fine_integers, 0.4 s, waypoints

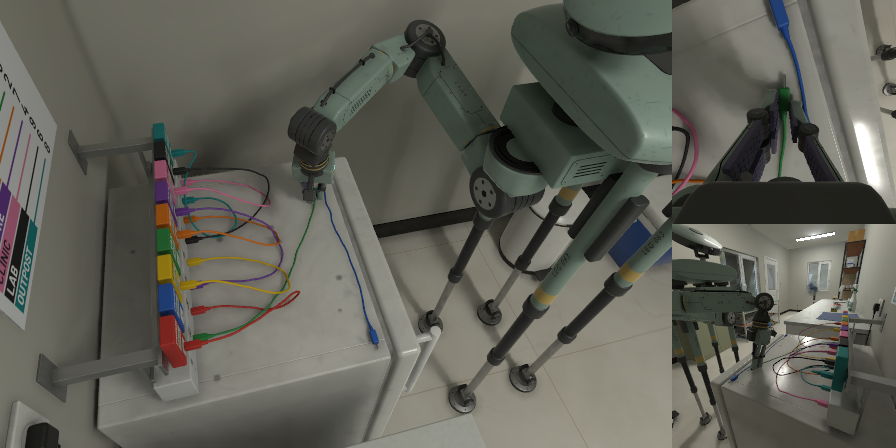R 584 -176 23, -9 -24 -97, -94 35 0, 11. Base. Camera 761 526 821, -20 -59 -78, -96 26 5
58384,-17588,2310,16622,-24008,2170,1098,0,0,0

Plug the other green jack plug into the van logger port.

59577,-13424,6756,21383,-20339,2799,12,27,2,-1
